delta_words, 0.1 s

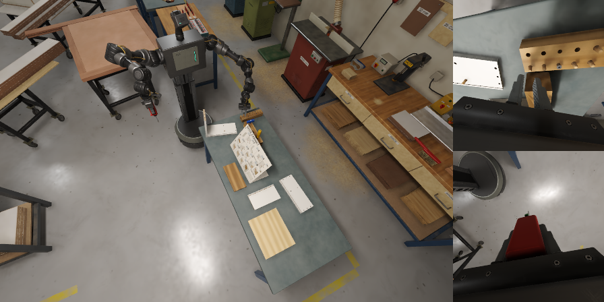R -497 1078 915, 0 100 1, 33 1 -94, 42. L 226 1478 1212, 2 94 -34, 100 -1 4, 19. Base. Camera 1575, 3 88 48, 100 -4 0

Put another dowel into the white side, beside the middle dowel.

R up 1 close 10 L right 1 down 10 near 2 tipaway 0
